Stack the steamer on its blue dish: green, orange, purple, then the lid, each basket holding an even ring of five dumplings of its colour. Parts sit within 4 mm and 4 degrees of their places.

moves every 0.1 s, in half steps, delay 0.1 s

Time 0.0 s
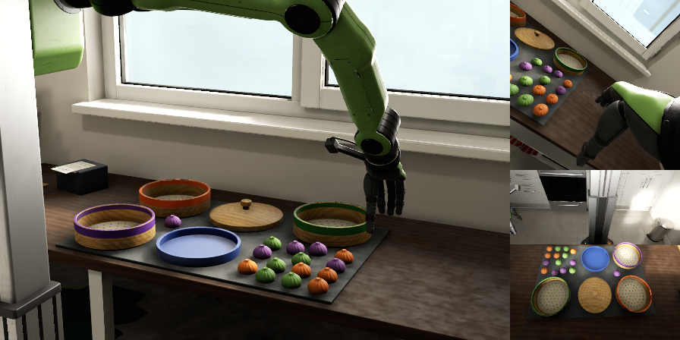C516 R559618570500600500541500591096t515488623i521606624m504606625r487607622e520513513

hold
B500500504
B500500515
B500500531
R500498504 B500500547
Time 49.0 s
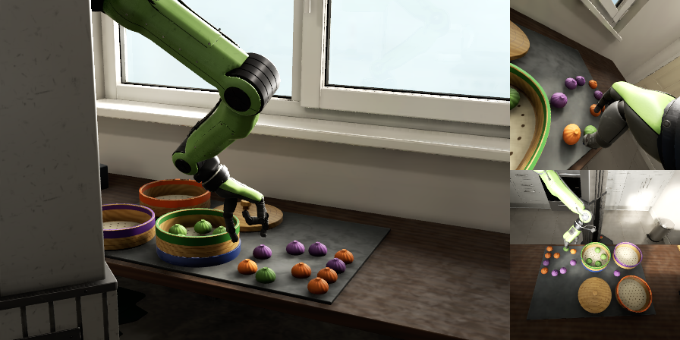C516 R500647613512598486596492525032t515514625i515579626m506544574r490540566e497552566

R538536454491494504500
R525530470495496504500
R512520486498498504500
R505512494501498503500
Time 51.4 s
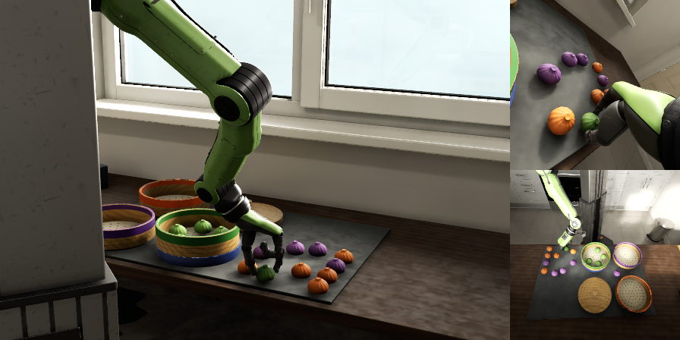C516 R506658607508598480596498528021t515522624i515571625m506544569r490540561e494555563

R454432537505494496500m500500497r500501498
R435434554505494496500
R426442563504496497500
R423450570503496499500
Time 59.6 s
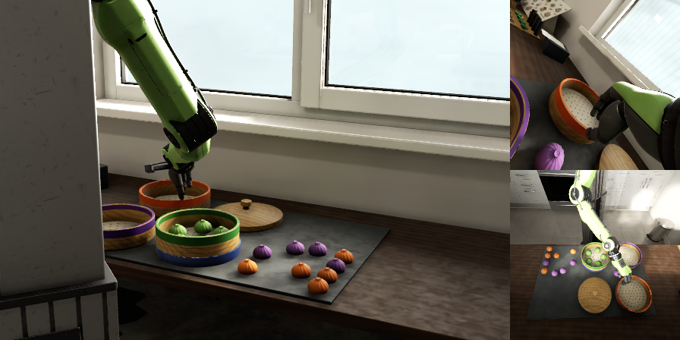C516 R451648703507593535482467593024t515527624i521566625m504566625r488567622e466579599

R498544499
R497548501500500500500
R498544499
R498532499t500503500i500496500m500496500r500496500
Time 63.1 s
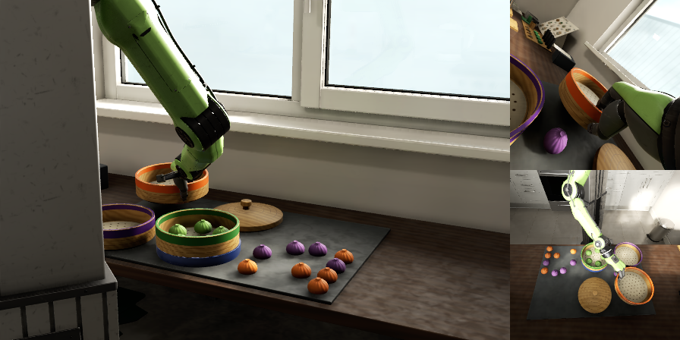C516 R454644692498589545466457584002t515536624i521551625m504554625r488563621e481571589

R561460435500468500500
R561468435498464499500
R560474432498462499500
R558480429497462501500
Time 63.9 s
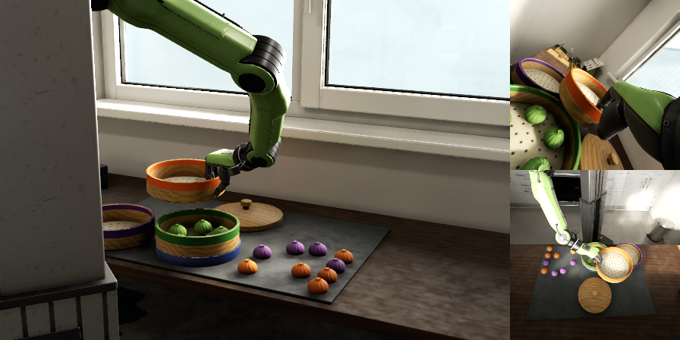C516 R478634663478591536429459558002t515536624i521551625m504554625r488563621e503544587

R542496420501478503500t503514495r500499500
R534494427501482503500
R525498434499486502500
R519500447499492502500
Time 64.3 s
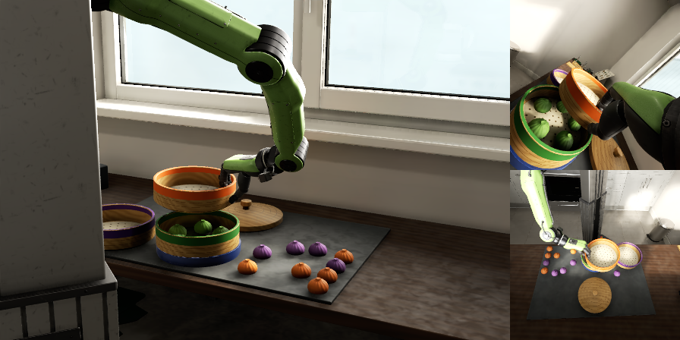C516 R485633648472590533422459548002t515536624i521551625m504554625r488563621e504542584

R513504457
R508506468502500501500
R500508478
R498508486501502498500
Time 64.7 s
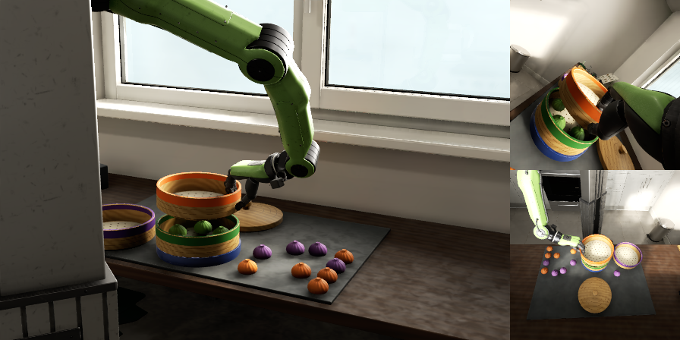C516 R489634638471590532421458544002t515536624i521551625m504554625r488563621e504542581

R499506493
R499502497
R498500499502502501500t503514496r500498499
hold
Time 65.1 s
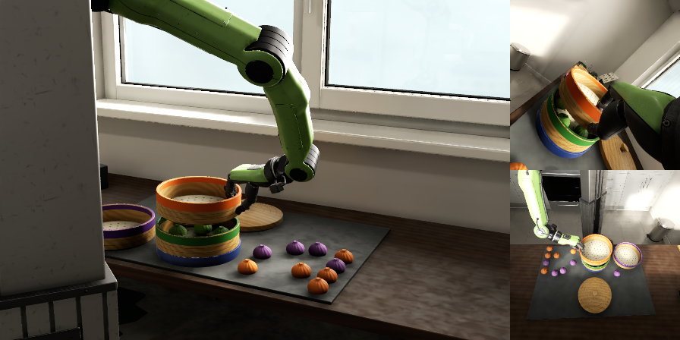C516 R489636637472590532421459545002t515536624i521551625m504554625r488563621e504542580

hold
hold
R496502498496504503500
R495506497494508503500
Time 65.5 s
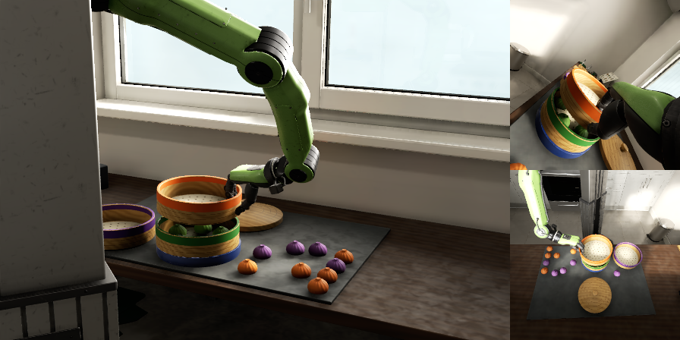C516 R489636637472590533421459545002t515536624i521551625m504554625r488562621e504543579

R493512496495510502500
R491518495496510498500
R492520494499508497500
R492520494500508496500
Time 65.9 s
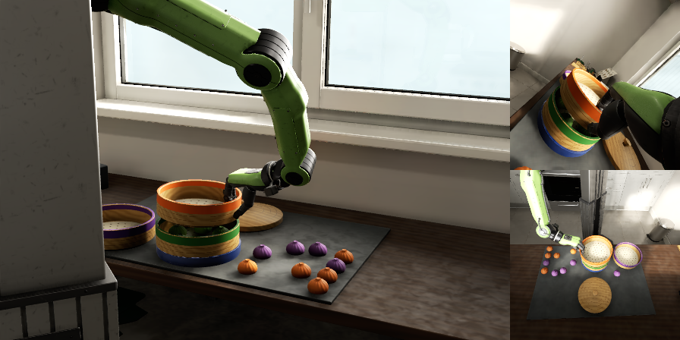C516 R487639636474592531424461552002t515536624i521551625m504554625r488562621e503544577

R494518495502506496500
R496514495502504496500
R498508499
R498504499501502498500t502510497i499495498m500497499r500499500
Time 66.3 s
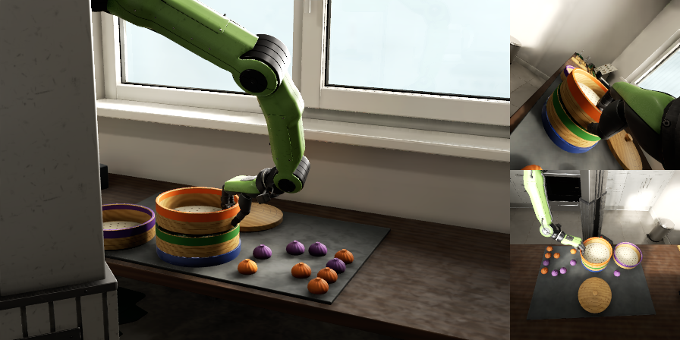C516 R487642635478592532425463555002t515536624i521551625m504554625r488562621e502546576

Rt501504499i500498499m500499499r500499500
Rt500499500i500501500m500501500r500501500
Rt500498500i500502500m500502500r500502500
Rt500497500i500503500m500503500r500504500
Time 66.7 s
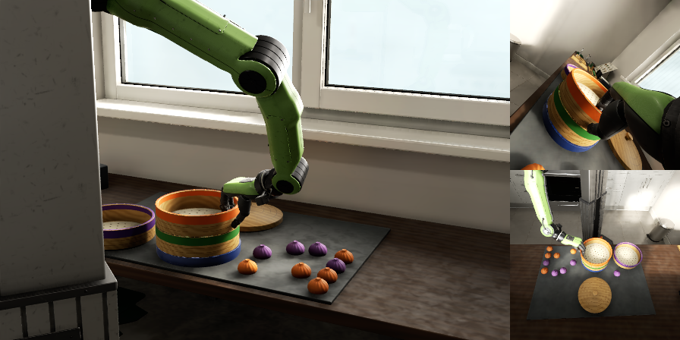C516 R486643635479592532425463555006t515534624i521552625m504556626r488563621e502546575

Rt500496500i500504500m500504500r500505500
Rt500493500i500511500m500508500r500506500
Rt500497500r500503500
Rr500499501
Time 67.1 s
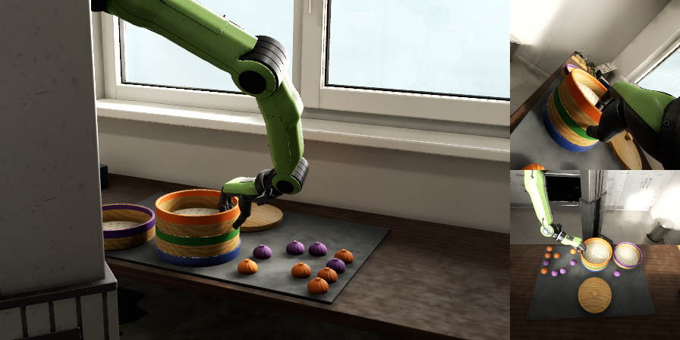C516 R487643635478592532425463555019t515528624i521562625m504563626r488569621e502546575

R498500499r500496501
hold
hold
hold
hold
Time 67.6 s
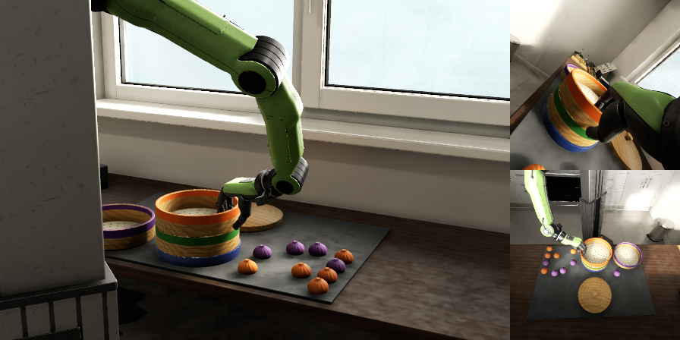C516 R486643635478592532425463555021t515529624i521564625m504565626r488565622e502546575

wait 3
R502490501500496500500
R502478501499490502500
R502462501498482504500
R504452502498476504500
R504450502499474506500
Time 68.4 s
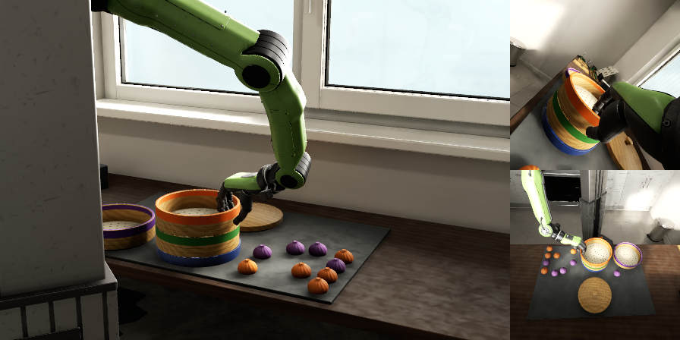C516 R487638635474592529421462548021t515529624i521564625m504565626r488565622e505540580

R500456500499478506500
R500466500497484505500
R500476500498488504500
R500486500
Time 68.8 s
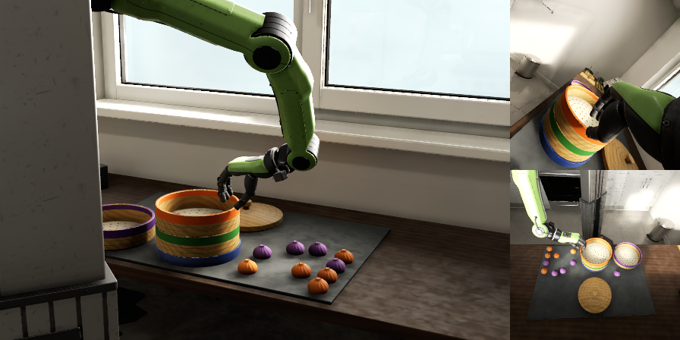C516 R487630635467591524416460537021t515529624i521564625m504565626r488565622e507535585

R498492499502496501500
R498496499500498500500
hold
hold
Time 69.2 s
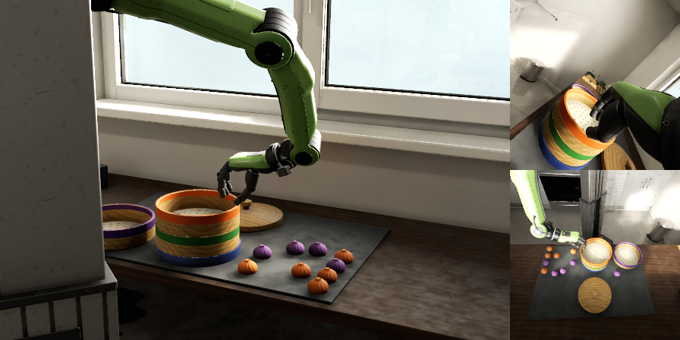C516 R487628635466591523415459535021t515529624i521564625m504565626r488565622e507534586

hold
Rt500499501i500502501m500499499
Rt500491502i499512503m500492494r500495497
Rt500476502i497526502m501481477r501481484
Rt500468500i495532499m502481461r502474465
Rt500470497i495529495m501489459r502481456
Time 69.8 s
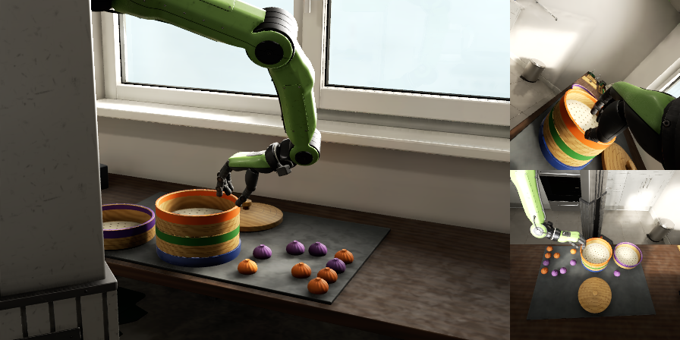C516 R487628635466591523416459535038t515513627i519583628m505549610r488551611e507534585

Rt500480496i498517496m501498474r501495466
Ri499507498m501499491r500501480
Rm501500496
Rr500500496
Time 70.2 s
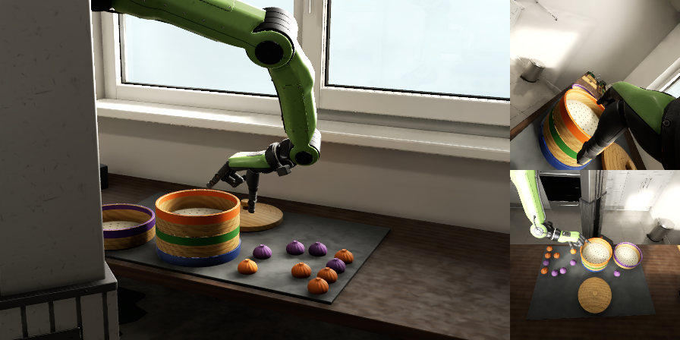C516 R487628635466591523416459535071t515488623i516605624m506543577r490540569e507534585

R509502496498502499500t500512501i499491501m500501498
R524506488496506495500t500516502i499483502
R548512478493510492500t500515501i500484501
R572518466490516488500t500511500i500487500
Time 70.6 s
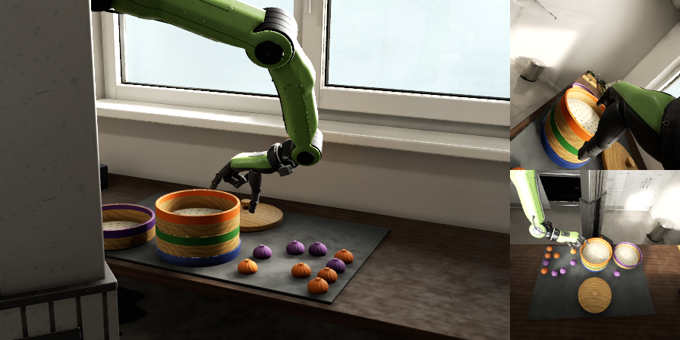C516 R490629634468592522416462538053t515500625i515593625m506544574r490540566e507534584

R588524456486522484500t500510500i500489500
R593530452486526479500t500502500i500497500
R590534452487528477500t500507500i500493500m500500498r500501498
R583536453487530477500t500503500i500498500m499500500r500500499
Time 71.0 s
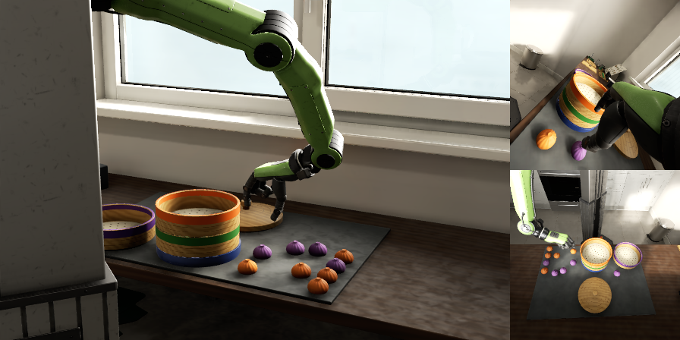C516 R509635625482597518419476554039t515509625i515582625m506544574r490540566e507536580

R577538457488532476500t500502500m500500501
R574540458490532477500i500499500m500500501r500500501
R570540457491532475500t500505499i500493499m500500499r500500499
R567538458491530475500t500502500i500501500m501500500r500500501
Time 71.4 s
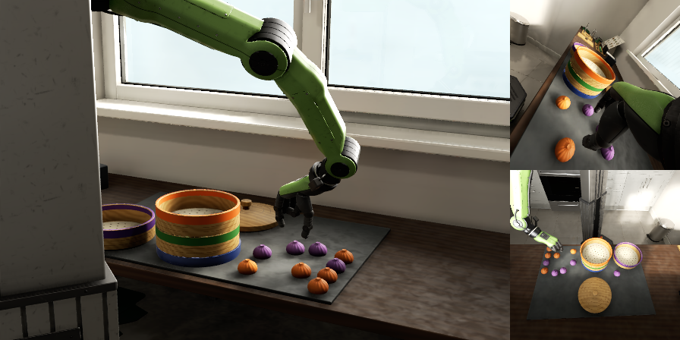C516 R525643615501599511431493572034t515512625i515579625m506544574r490540566e505540574

R561536462492528476500t500501500i500502500m500500501
R549534467495526479500m500500501r500500501
R535532476496522482500
R524526485496516487500
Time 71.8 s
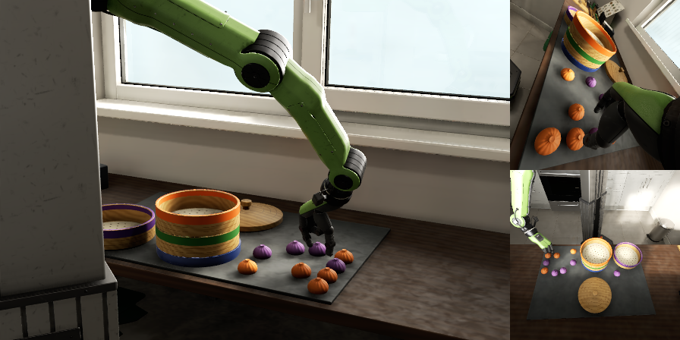C516 R537650608518598504446506584032t515514625i515579625m506544575r490540566e502545571

R511520492498512490500
R505514496
hold
R500502500
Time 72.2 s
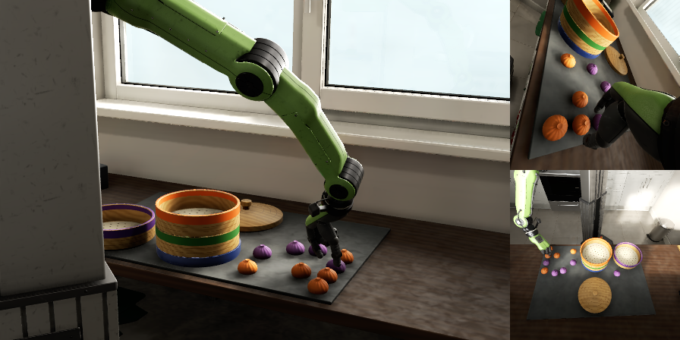C516 R540654606524597502453510588032t515514625i515579625m506544575r490540566e501548570

hold
R500500500500500500500
hold
R500504500501502498500
R498514499502502496500
R498522499505504494500
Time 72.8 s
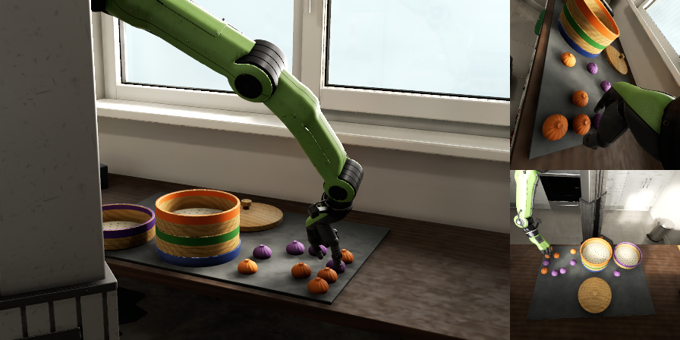C516 R540654606525597502454510588032t515514625i515579625m506544575r490540566e500549570

R497530501506504492500
R497530501506504492500
R498524499504504493500
R498516499t500509500i500492500
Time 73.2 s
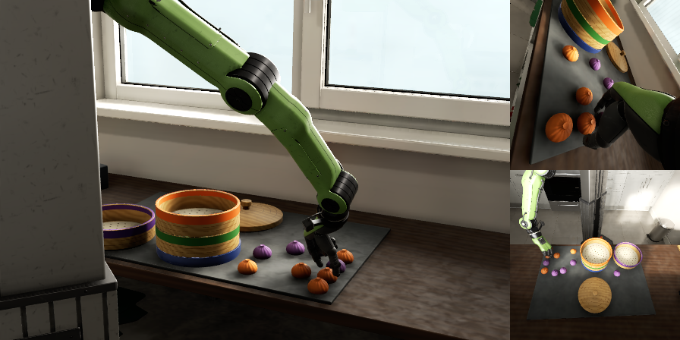C516 R540660606530595505456509590032t515514625i515579625m506544575r490540566e496556571

R498510499502502496500t500503500i500498500
R500504500t500507499i500494499m500500497r500500498
Rt500505500i500495500m500500499r501500500
Rt500504500i500496500m500500501r501500500
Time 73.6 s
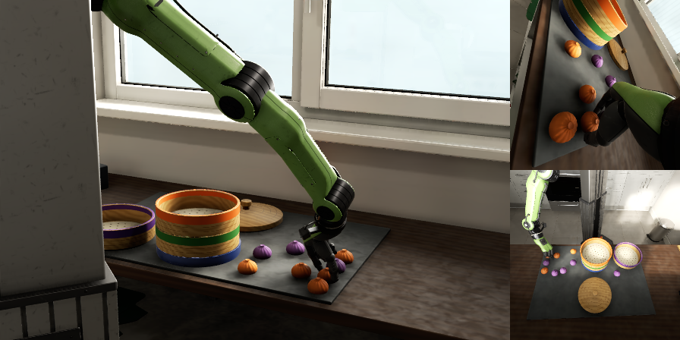C516 R540662606531595506458509590024t515520624i515574625m506544573r490540565e495557571

Rt500501500i500499500m500500501r500500501
Rt500504499i500496499m500500499r499500498
Rm500500497r500500497
R500498500498500499500t500506499i501494499m500500497r500500497
R501484503493498501500m500500497r500500497
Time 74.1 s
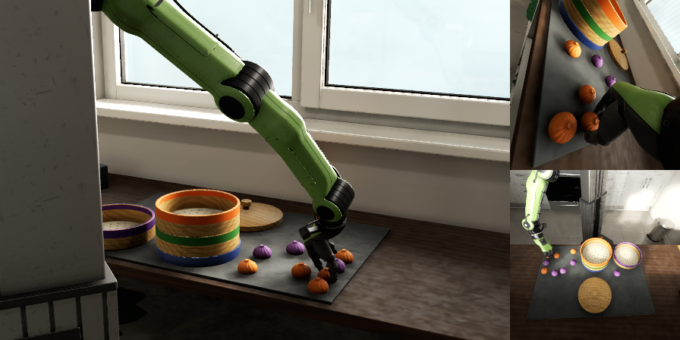C516 R540662606531595506458509590022t515522624i515572625m506543572r490540564e495557571

R502470510488498501500m500500497r500500497
R494462529481498497500m500500497
R479460548476502490500m500500497r500501498
R455466569476504481500
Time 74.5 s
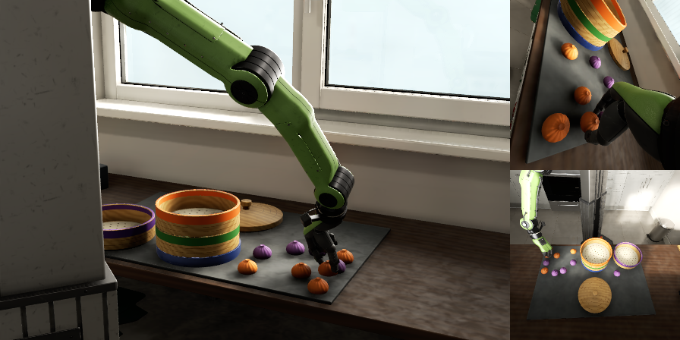C516 R539656609533594496457519588021t515522624i515572625m506544568r490540560e503543572

R430472578483506473500
R415472577490506468500
R410464568497508467500
R410454556501508469500
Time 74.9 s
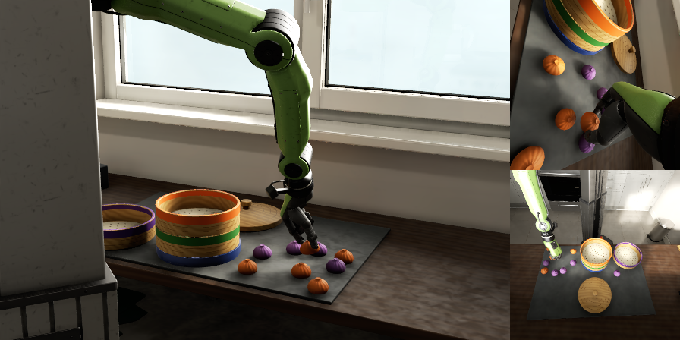C516 R528650622548587485465535587020t515522624i515571625m506543567r490541559e508533579

R411444546502506470500
R413436538503504472500
R414432530505500478500
R412434522506496485500
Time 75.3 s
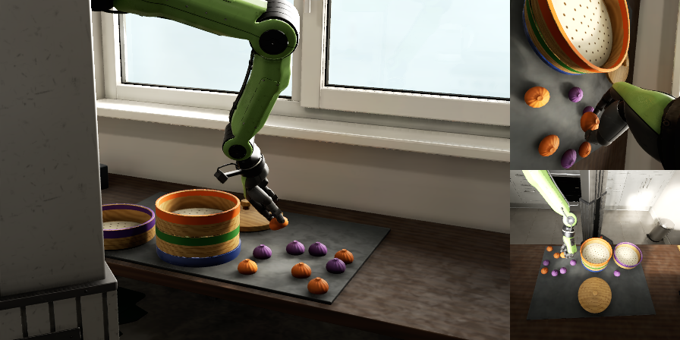C516 R508637633566574484477540589020t515523624i515571625m506543567r490541559e509529589

R407440514504494493500
R401454512504490505500t501505499m500501500r500501499
R396470509503486515500
R398490505503482524500
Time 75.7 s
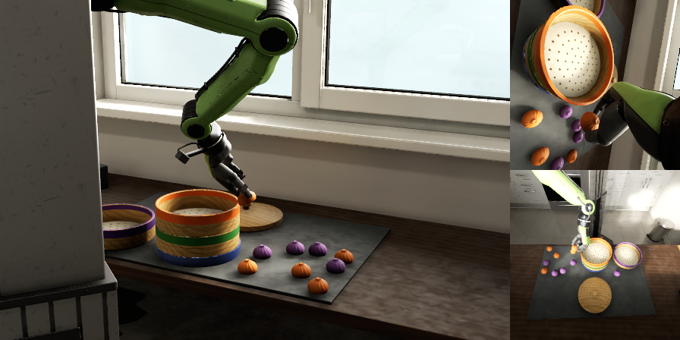C516 R491627636568572489475538589020t515523624i515571625m506544567r490541559e508529591

R402504503504480531500
R410516500504480536500
R419522500505482534500
R429528501506484532500
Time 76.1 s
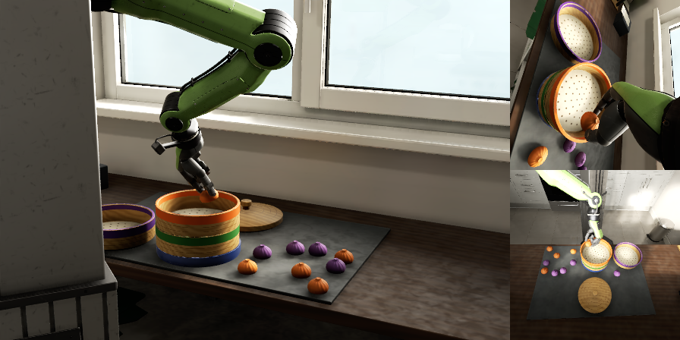C516 R468628637551586500454528584020t515524624i515571625m506544567r490542559e506538582

R440534502508484529500
R459542501509486523500
R477548501508492515500
R491544500506496510500
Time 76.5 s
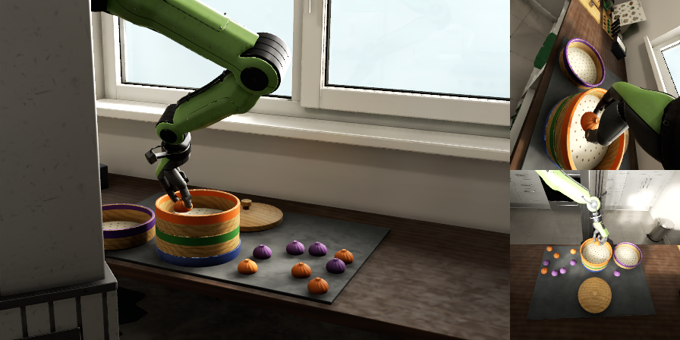C516 R458634638536593508443515580019t515524624i515571625m506544567r490542559e502546574

R496534500505498507500
R498522499
R500512500t501503500
Rt500501500i500498500
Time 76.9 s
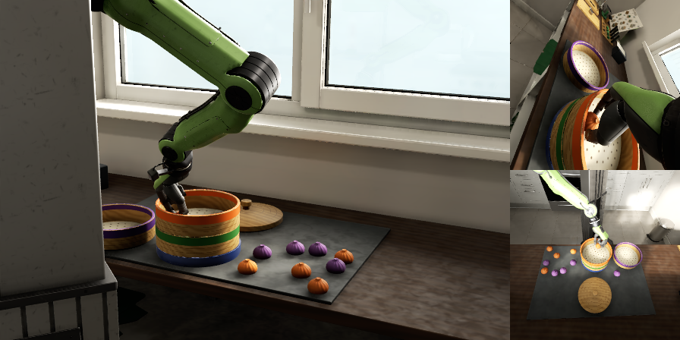C516 R456642638530595512440509580019t516524624i515571625m506544567r490542559e497553567

Rt500499500i500501500
Rt500498500i500502500
Rt500497500i500504500
Rt500496500i500504500
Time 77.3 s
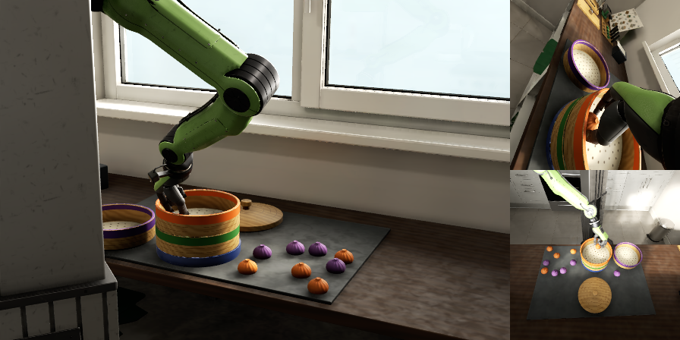C516 R456642638530595512440509580022t516522624i515573625m506544567r490542559e497554567

Rt500496500m500500502r500499502
Rt500497500m500499504r500499504
Rt500498500i500501500m500499505r500499505
Rm500500505r500499505
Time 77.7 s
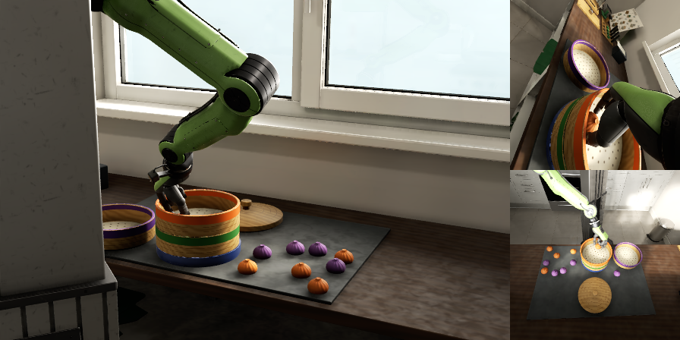C516 R456642638530595512440509580027t515518624i515576625m506544569r490541561e497553567

hold
Rt500499500m500500502
Rr500500501
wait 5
R502482501498502499500
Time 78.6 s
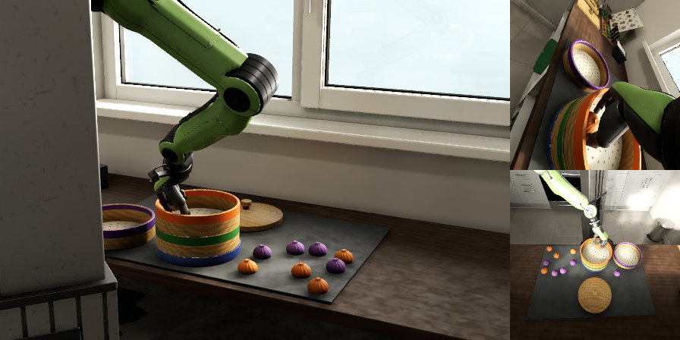C516 R456642638530595512440509580029t515517624i515577625m506544574r490540566e497553567

R508464502494506495500t500498500i500503500
R527452505491514486500
R545450508491522479500
R562454512492526473500
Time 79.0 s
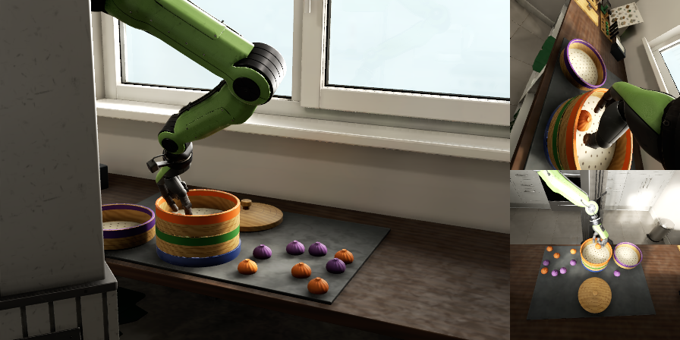C516 R460635639537593506447516583032t515515624i515579625m506544574r490540566e503544576

R573462511495526470500
R578468511498526470500
R581472509501528471500
R590484504502530474500
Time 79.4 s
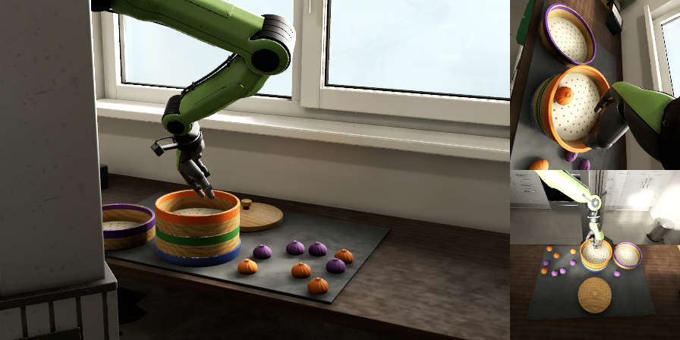C516 R476627641554584495467527591032t515515624i515579625m506544574r490540566e507534588

R599500500503530477500
R601524492502528488500
R597542483501524498500
R593558474499518511500
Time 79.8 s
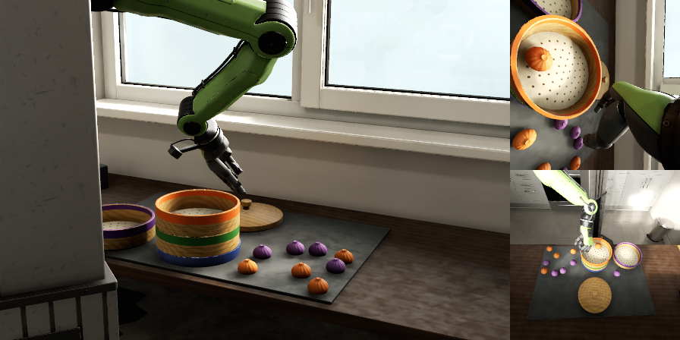C516 R493628640562577485488528595032t515515624i515579625m506544574r490540566e508530592

R586568466499514520500
R582568459500512527500
R581564452501512532500
R580554447502512535500
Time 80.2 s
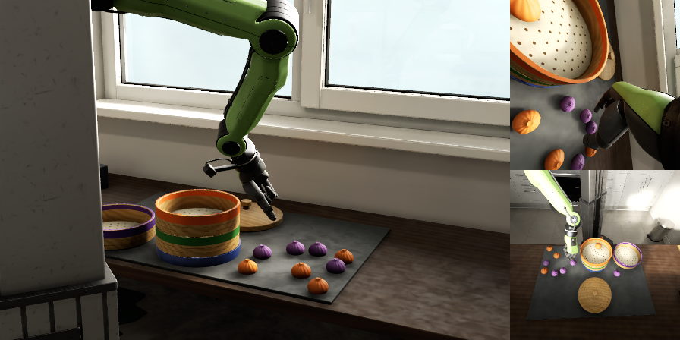C516 R513643632548585477496528596032t515515624i515579625m506544574r490540566e508530585

R578546437503510538500
R573532430503510538500
R565520419505510539500
R550510409505510539500
